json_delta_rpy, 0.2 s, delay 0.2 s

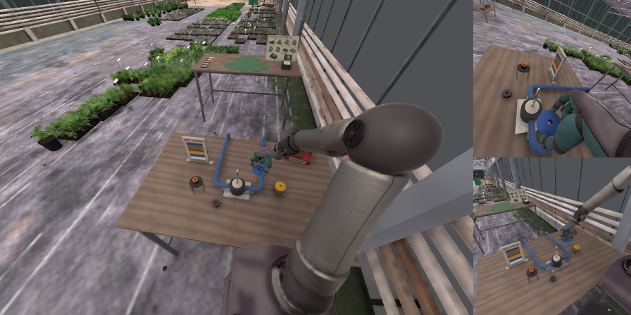R 472 95 193, -22 15 -96, 58 81 0, 31, tips 15 14 124, 15 76 126, 7 44 63, -10 43 56, -22 41 51. Base. Camera 20 160 778, 66 5 -75, 8 -100 0

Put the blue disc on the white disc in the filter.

{"arm": {"position": {"x": -1.5, "y": 25.6, "z": -1.8}, "rotation": {"roll": -0.4, "pitch": 0.0, "yaw": 2.6}, "grip": 0.16}}
